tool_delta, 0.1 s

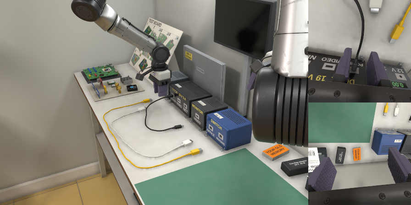R 274 330 658, -23 96 18, -62 -29 73, 94. L 2 529 1139, 0 100 0, -43 0 90, 30. Base. Camera 604, -2 45 89, 100 5 0

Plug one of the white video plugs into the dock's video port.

R500500500 L546505501500500492505
